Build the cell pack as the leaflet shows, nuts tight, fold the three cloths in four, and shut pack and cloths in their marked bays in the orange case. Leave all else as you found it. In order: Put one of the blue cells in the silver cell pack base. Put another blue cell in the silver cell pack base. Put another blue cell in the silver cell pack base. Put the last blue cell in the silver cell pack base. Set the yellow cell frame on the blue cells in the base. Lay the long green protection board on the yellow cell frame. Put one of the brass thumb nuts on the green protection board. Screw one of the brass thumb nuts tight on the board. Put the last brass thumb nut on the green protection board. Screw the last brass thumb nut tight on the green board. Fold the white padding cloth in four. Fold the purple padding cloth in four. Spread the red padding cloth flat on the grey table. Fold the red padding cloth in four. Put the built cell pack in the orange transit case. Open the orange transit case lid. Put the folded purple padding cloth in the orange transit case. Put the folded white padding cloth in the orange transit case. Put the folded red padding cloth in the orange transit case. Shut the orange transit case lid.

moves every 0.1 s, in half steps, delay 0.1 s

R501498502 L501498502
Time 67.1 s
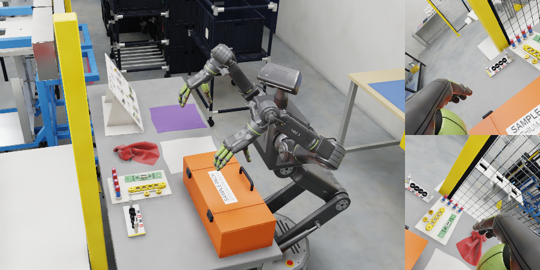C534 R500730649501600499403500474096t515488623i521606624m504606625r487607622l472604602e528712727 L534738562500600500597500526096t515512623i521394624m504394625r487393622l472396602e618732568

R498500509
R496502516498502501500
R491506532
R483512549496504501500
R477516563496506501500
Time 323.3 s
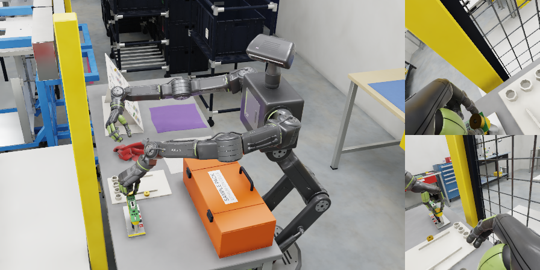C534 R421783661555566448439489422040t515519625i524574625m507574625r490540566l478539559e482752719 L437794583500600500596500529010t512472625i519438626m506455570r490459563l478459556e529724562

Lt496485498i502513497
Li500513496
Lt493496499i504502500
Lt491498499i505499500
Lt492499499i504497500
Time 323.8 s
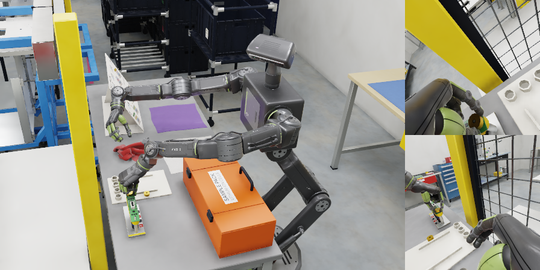C534 R421783662555566448439488422040t515519625i524574625m507574625r490540566l478539559e482752719 L437793583500600500596500529005t506470626i528443626m506455570r490459563l478459556e529724562

Lt499504499i499495499
L504496501t508507499i492492499
L504494501t515508500i486492500
Lt515506500i486494501
Lt510500499i492501500
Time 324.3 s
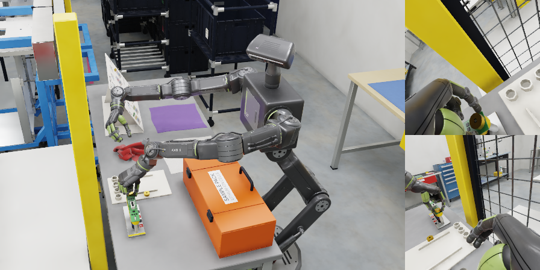C534 R421783661555566448439489421040t515519625i524574625m507574625r490540566l478539559e482752719 L437793583500600500596500529014t507474625i523435625m506455570r490459563l478459556e529724562

Lt505493499i498508499
Lt501488498i501513497
Lt498489498i501512497
hold
Lt497490498i502511497
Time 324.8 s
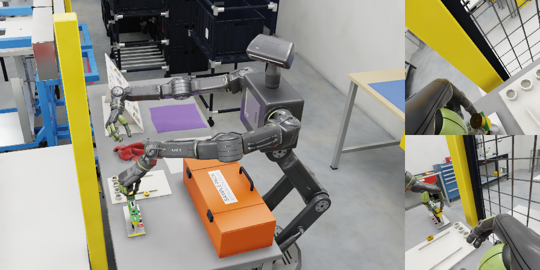C534 R421783661555566448439489422040t515519625i524574625m507574625r490540566l478539559e482752719 L437793583500600500596500529011t515473624i515438625m507456570r490459563l478459556e529724562

Lt497489498i504511497
L502498501t496488498i506511497
Lt495487498i505512497
Lt495486498i504513497
Lt496486498i502513497
Lt497485498i501514497
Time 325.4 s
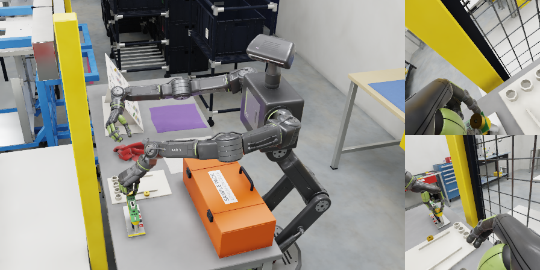C534 R421783661555566448439489422040t515519625i524574625m507574625r490540566l478539559e482752719 L437793583500600500596500529008t509471625i524440626m506455570r490459563l478459556e529724562

Lt493495499i504504499
Lt492498499i504501499
Lt492499499i505498500
Lt497502499i501496500
L502496501t505507500i495493500
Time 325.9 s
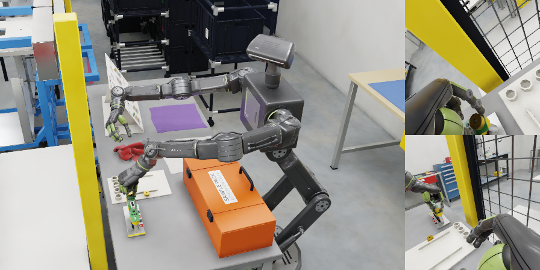C534 R421783661555566448439489422040t515519625i524574625m507574625r490540566l478539559e482752719 L437794583500600500596500529005t499469625i531442626m506455570r490459563l478459556e529724562

Lt513508500i488492500
Lt516507500i485494500
Lt512502500i489499500
Lt506496499i495505499
Lt502490498i500511498
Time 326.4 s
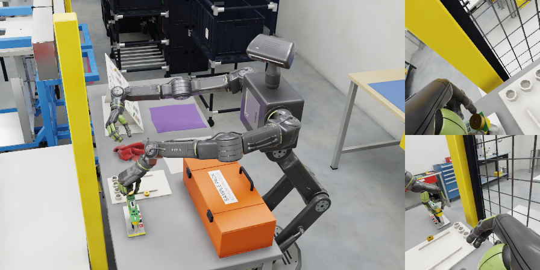C534 R421783661555566448439489421040t515519625i524574625m507574625r490540566l478539559e482752719 L437793583500600500596500529016t515476625i515434626m507456570r490459563l478459556e529724562

Lt501487498i502513498
Lt498489498i502511498
Lt497489498i502511497
Lt496489497i503511496
Lt496488497i505511496
Lt495487498i505512497
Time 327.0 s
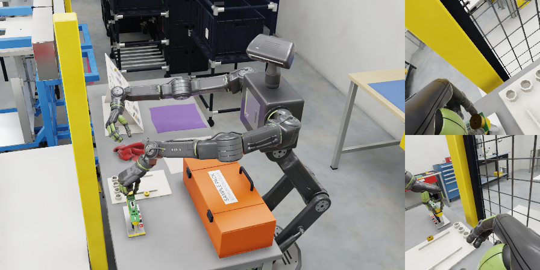C534 R421783661555566448439489422040t515519625i524574625m507574625r490540566l478539559e482752719 L437793583500600500596500529011t514473625i516438626m507455570r490459563l478459556e529724562

Lt495486498i505512497
Lt496485498i503513497
Lt497485498i502513497
L502498499i499513497
Lt493497499i503501500
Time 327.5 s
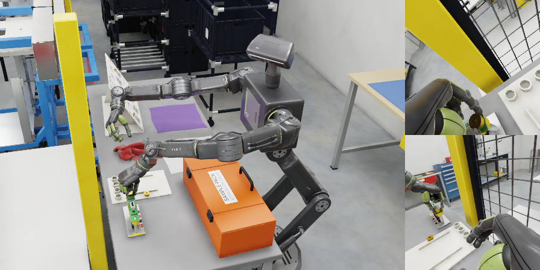C534 R421783661555566448439488422040t515519625i524574625m507574625r490540566l478539559e482752719 L437793583500600500596500529006t507470626i527442626m506455570r490459563l478459556e529724562

Lt491499499i505498500
Lt493500499i504497500
Lt500504499i498494499
Lt509508500i490492500
Lt515508500i485492500
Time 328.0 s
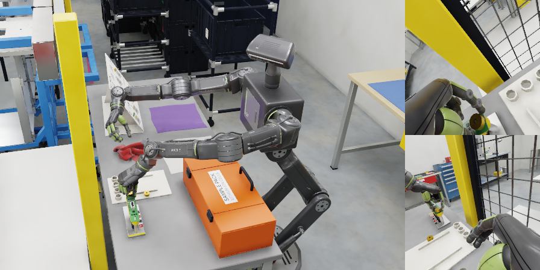C534 R421783661555566448439489421040t515519625i524574625m507574625r490540566l478539559e482752719 L436793583500600500596500529006t499470625i531441626m506455570r490459563l478459556e529724562

Lt514504500i487496500
Lt509498499i493502499
Lt504492498i499509498
Lt501488498i501513498
Lt498489498i502512498
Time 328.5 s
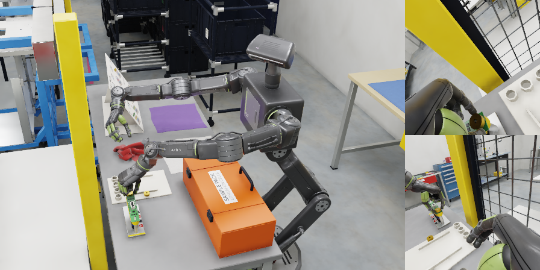C534 R421783661555566448439489422040t515519625i524574625m507574625r490540566l478539559e482752719 L437793583500600500596500529013t516474624i515436625m507456570r490459563l478459556e529724562

hold
Lt497489498i503511497
Lt496489498i504511497
Lt495488498i505512496
Lt495487498i505513496
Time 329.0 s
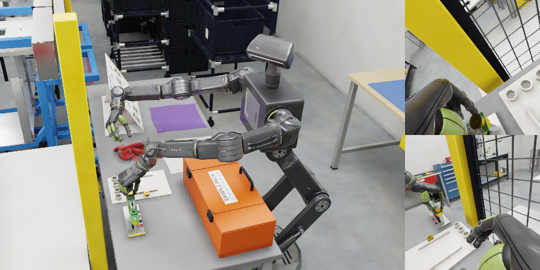C534 R421783661555566448439489422040t515519625i524574625m507574625r490540566l478539559e482752719 L437793583500600500596500529011t513472625i518438626m507456570r490459563l478459556e529724562

Lt495486498i504513497
Lt497486498i502513497
Lt498485498i500513497
Lt494496499i503502499
Lt492499499i504499500
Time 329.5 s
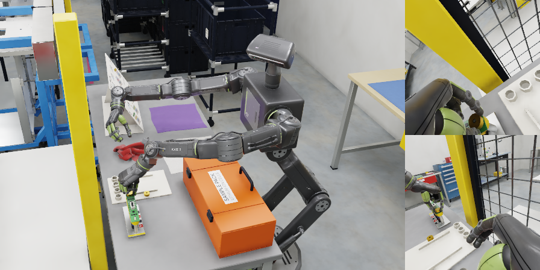C534 R421783662555566448439488422040t515519625i524574625m507574625r490540566l478539559e482752719 L437793583500600500596500529005t506469626i528444626m506456570r490459563l478459556e529724562

Lt491500499i504497500
Lt498503499i501495500
Lt507507500i494493500
Lt514508500i487492500
Lt515506500i485494500
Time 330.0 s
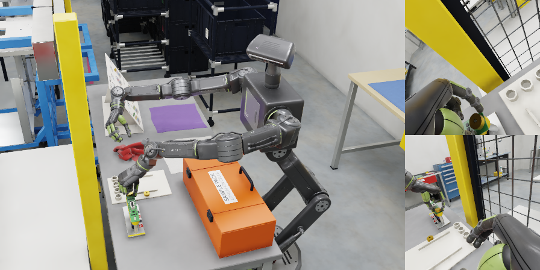C534 R421783661555566448439489421040t515519625i524574625m507574625r490540566l478539559e482752719 L437793583500600500596500529011t503473625i527437626m506456570r490459563l478459556e529724562

Lt510501499i490500499
Lt505494499i496507499
Lt502489498i501512498
Lt501488498i502512498
Lt498490498i502511497
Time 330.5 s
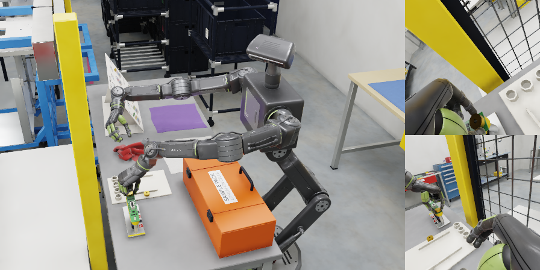C534 R421783661555566448439489422040t515519625i524574625m507574625r490540566l478539559e482752719 L437793583500600500596500529011t516472624i516437626m507456570r490459563l478459556e529724562

Lt497490498i502511497
Lt496489498i503511497
Lt496488498i505512497
Lt495487498i505513497
Lt495486498i505513497
Lt495486498i503513496
Lt497486498i501514496
